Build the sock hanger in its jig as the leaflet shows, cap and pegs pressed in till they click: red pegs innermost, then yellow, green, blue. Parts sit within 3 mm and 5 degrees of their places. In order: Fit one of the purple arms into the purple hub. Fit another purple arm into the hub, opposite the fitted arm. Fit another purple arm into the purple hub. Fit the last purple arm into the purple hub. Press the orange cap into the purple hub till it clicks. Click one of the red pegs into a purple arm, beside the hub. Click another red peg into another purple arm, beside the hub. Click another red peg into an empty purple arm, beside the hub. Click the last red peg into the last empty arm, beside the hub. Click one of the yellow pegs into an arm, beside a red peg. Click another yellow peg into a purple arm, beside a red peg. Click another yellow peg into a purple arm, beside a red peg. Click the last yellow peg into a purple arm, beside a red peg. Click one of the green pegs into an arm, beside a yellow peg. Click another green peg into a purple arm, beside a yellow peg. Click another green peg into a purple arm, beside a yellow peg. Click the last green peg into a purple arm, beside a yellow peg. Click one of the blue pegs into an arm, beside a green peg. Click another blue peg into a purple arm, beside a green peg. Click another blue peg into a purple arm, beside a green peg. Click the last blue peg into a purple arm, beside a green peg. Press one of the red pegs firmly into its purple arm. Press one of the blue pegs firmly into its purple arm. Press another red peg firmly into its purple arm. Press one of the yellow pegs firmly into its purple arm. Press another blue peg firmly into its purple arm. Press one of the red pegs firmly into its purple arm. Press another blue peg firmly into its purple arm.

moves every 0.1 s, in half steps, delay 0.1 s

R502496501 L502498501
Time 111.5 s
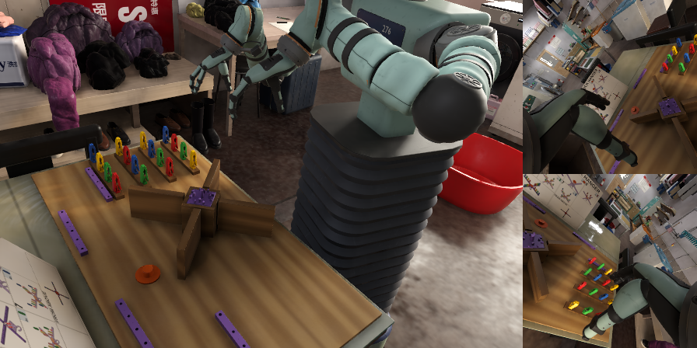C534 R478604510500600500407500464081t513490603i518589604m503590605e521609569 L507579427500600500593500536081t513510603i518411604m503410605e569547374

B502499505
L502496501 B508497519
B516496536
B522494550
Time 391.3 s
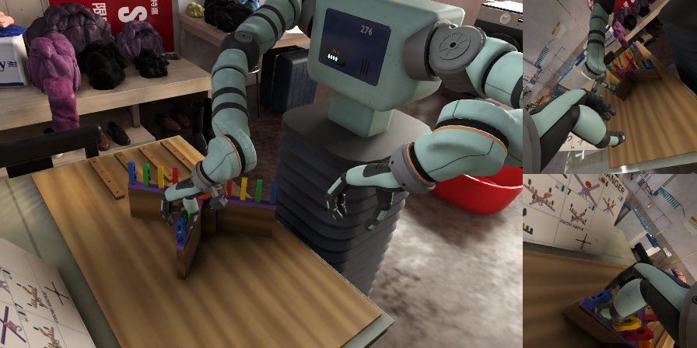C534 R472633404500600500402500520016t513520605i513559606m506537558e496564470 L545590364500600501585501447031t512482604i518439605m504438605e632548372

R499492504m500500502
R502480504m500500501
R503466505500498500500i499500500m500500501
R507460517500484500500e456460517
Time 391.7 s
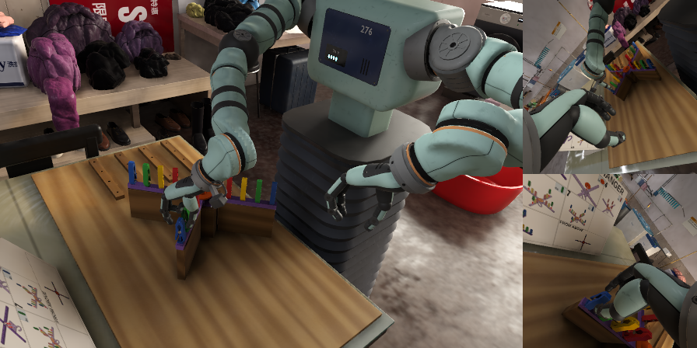C534 R472632404500600500402500520015t513520605i513559606m505536562e495563470 L545590364500600501585501447031t512482604i518439605m504438605e632548372

R512462529500468500500
R517470541500454500500
R525476548501444498500
R528482550501442498500
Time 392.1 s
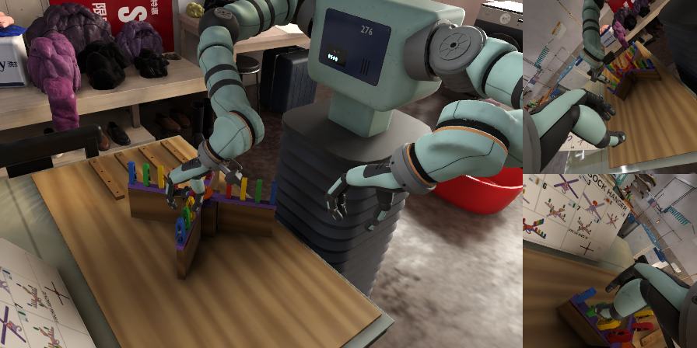C534 R475624409499600500400499497015t513520605i513559606m505536562e481554478 L545590364500600501585501447031t512482604i518439605m504438605e632548372

R528486550500440497500
R526490549501440498500
R525492548501440498500
R526494549501440498500
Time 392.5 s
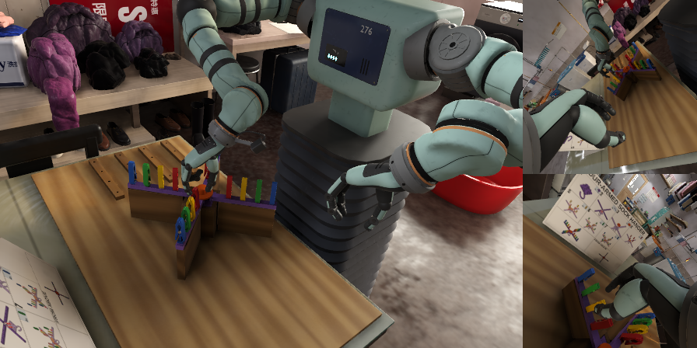C534 R481622419499600500412499453015t513520605i513559606m505536562e469549492 L545590364500600501585501447031t512482604i518439605m504438605e632548372

R525496551500440500500e465494565
R525498551501440498500e470492562
R526500549501438498500e475492560
R526502549500438497500
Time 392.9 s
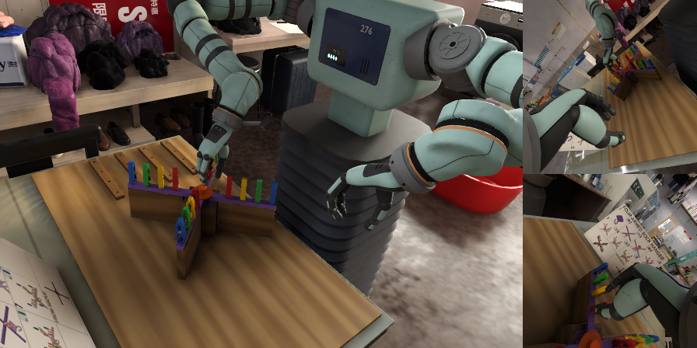C534 R487621430499600500442500419015t513520605i513559606m505536562e461548506 L545590364500600501585501447031t512482604i518439605m504438605e632548372

R525504548501440498500
R523508547500442500500
R523512544498446499500
R517514533500462497500
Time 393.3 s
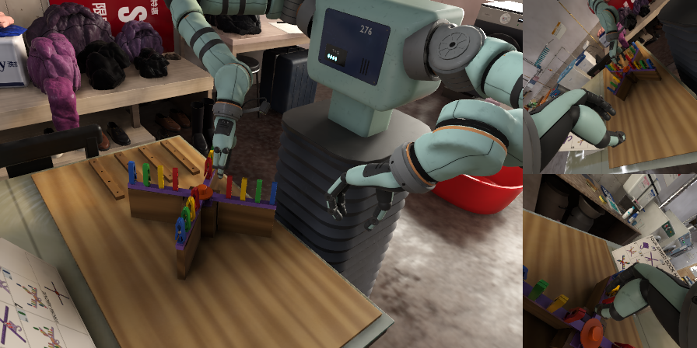C534 R492622440499600500484500401015t513520605i513559606m505536562e457546518 L545590364500600501585501447031t512482604i518439605m504438605e632548372

R510514519501476498500
R504512511500488500500
R502506507500496500500
R502502504
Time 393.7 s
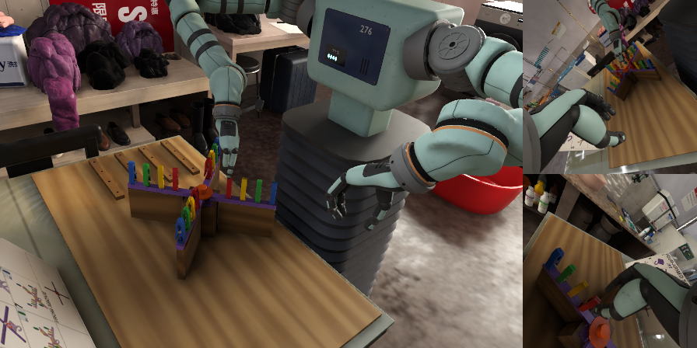C534 R495626444500600500505500400015t513520605i513559606m505536562e456547521 L545590364500600501585501447031t512482604i518439605m504438605e632548372

hold
hold
hold
R502508501500502500500
R502520501500506500500
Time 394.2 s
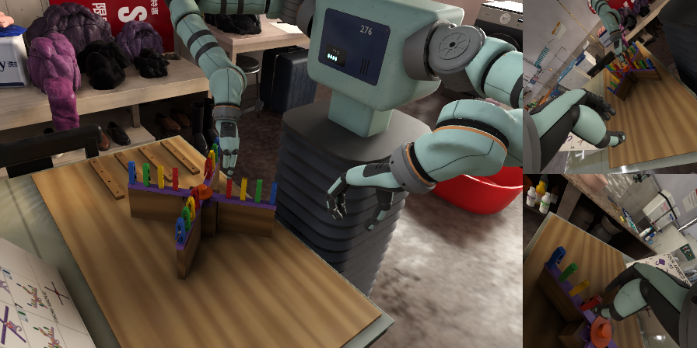C534 R495626445500600500505500400015t513520605i513559606m505536562e456547521 L545590364500600501585501447031t512482604i518439605m504438605e632548372

R500524503
R500524503t500504500i500495500e502520494
R500518503t500506500i500493500e502514494
R502512504t500506500i501493500e501512498
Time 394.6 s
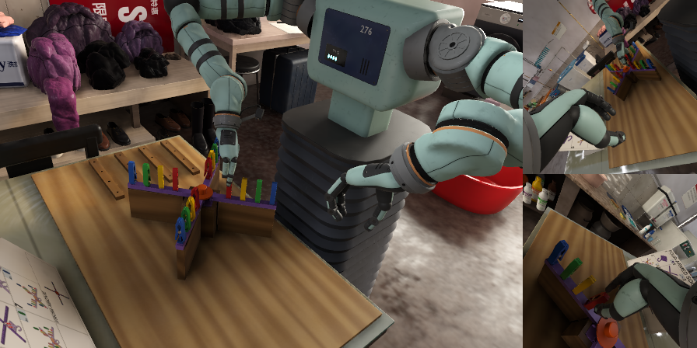C534 R495632444500600500503500400014t513521605i513558606m505536562e456552521 L545590364500600501585501447031t512482604i518439605m504438605e632548372

R502506504t500506500i501493500
R500502503t500506500i501494500
Rt500504498i500495498
Rt500508497i501491496m500500498
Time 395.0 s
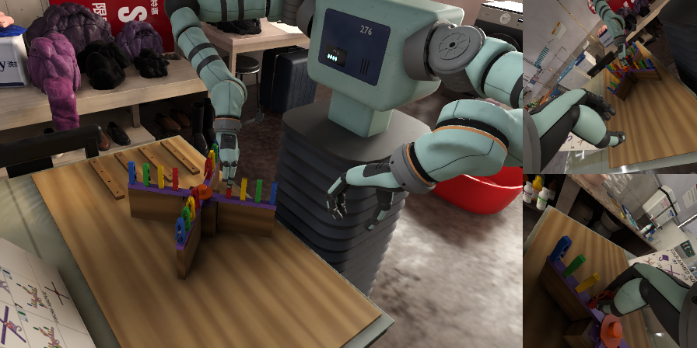C534 R495634444500600500503500400006t513526605i513552607m505536562e457554521 L545590364500600501585501447031t512482604i518439605m504438605e632548372

Rt501512496i502487495m500500497
Ri502489496
Rm500500497
hold
R500498503500506500500t501510497i502490497m500500497
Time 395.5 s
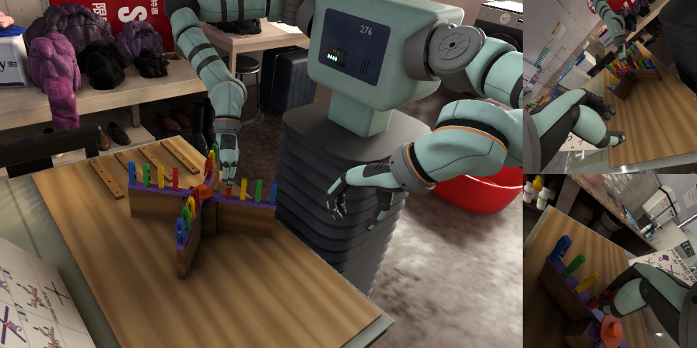C534 R495634444500600500503500400005t513526605i513551605m505537559e457554521 L545590364500600501585501447031t512482604i518439605m504438605e632548372

R500498503500514500500t501509497i501491497
R500498503500520500500i501492498m500500497
R500498503500524500500t501508498
R502498501498522499500m500500498
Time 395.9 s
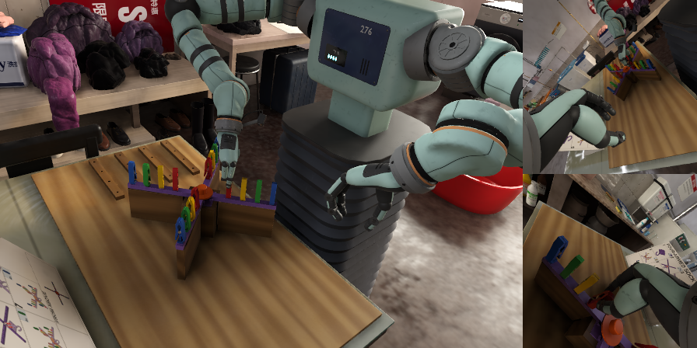C534 R495634444500600501493501400005t513526604i513551605m505537556e457556521 L545590364500600501585501447031t512482604i518439605m504438605e632548372

R500498503499516502500m500501498
R500498503499510502500i501493498
Rt502508498
hold
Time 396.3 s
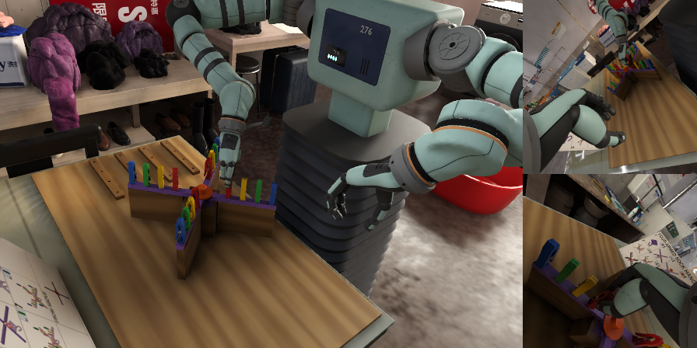C534 R495634444500600500480500402006t512526604i513551606m505538553e457559521 L545590364500600501585501447031t512482604i518439605m504438605e632548372

hold
hold
Rm500500501
R500500503
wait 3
R502500501500502500500
hold
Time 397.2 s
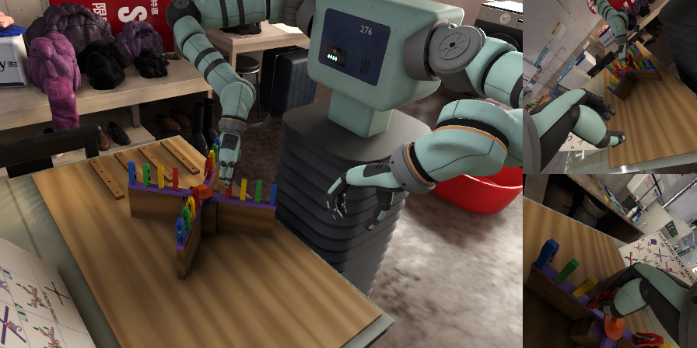C534 R495634444500600500480500402006t513526604i514551606m505538554e457559521 L545590364500600501585501447031t512482604i518439605m504438605e632548372

R500498503500502500500t502506499i500495499
Rt501502500i500498500
Rt500499500i500501500
Rt500499500
Rt500498500i500502500
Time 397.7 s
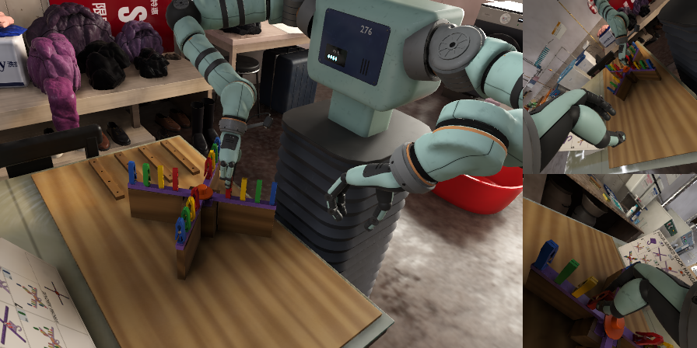C534 R495634444500600500479500402008t512524605i513552606m505538554e457560521 L545590364500600501585501447031t512482604i518439605m504438605e632548372

Rt500498500i500502500
Rt500494500i500507500m500500501
Rt501496500i500505500m500498503
Rt500498500m500500503
Rm500499506
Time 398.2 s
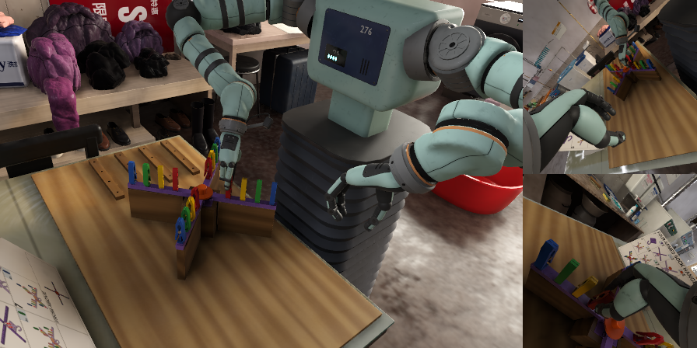C534 R495634444500600500479500402015t512520605i513558606m505537555e457560521 L545590364500600501585501447031t512482604i518439605m504438605e632548372

Rm500500505
Rm500500504
Ri499500499
hold
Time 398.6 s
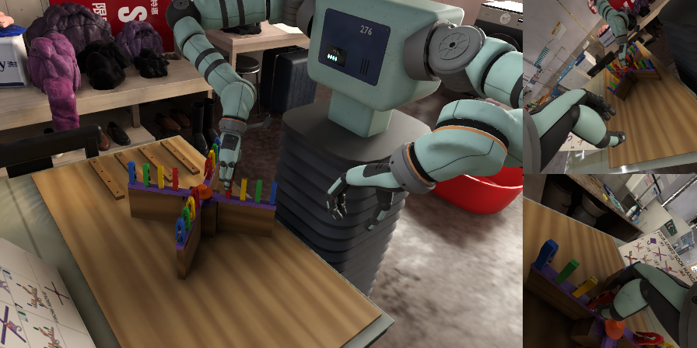C534 R495634444500600500479500402015t512520605i513559606m505537562e457560521 L545590364500600501585501447031t512482604i518439605m504438605e632548372

R500494503
R500480503
R504466501
R520458499500498500500
R539456497500496500500e502470473
